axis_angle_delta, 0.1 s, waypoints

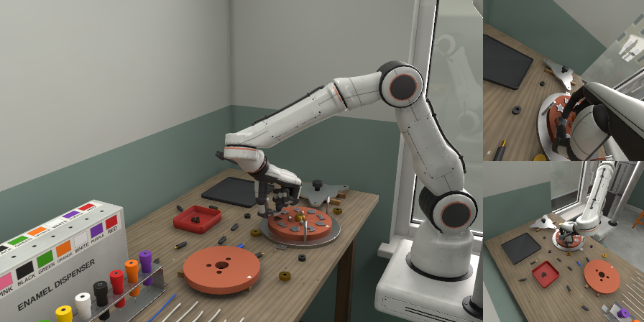R 512 96 48, -3 -6 -100, -32 -95 7, 8, tips 26 46 155, 27 86 157, 9 64 89, -15 61 79, -31 60 72. Base. Camera -32 1217 648, 48 -81 -33, -86 -50 -1

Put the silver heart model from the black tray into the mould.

position: 0.0 -0.3 -1.1; rotation: -0.05 -0.52 -0.86 0.3; gripper: 0.0; thumb: 0.3 2.3 -1.2; index: 0.2 -2.1 -1.2; middle: 0.0 0.0 0.0; ring: 0.0 0.0 0.0; little: 0.1 0.0 0.0
base: 0.0 0.0 0.0
